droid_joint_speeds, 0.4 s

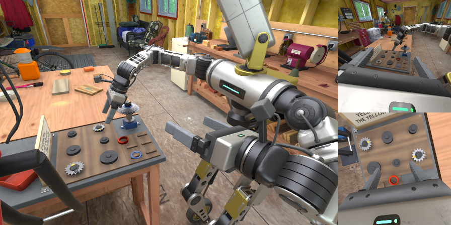R joints 93 66 -91 116 -112 74 56, 491 -287 131, 48 -3 -88, -7 -100 0, 78. L joints 24 55 4 124 -54 59 -51, 374 155 325, 23 -97 -7, -94 -20 -27, 110. Torso joints 414. Base. Camera 573 421 549, -41 -76 -51, -89 46 2

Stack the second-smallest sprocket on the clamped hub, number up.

[-0.24, -0.72, -0.05, -0.93, 0.11, -0.60, -0.86, 0.29, 0.01, 0.00, 0.00, 0.00, 0.00, 0.00, 0.00, 0.00, -0.003, 0.000, 0.000, 0.000]
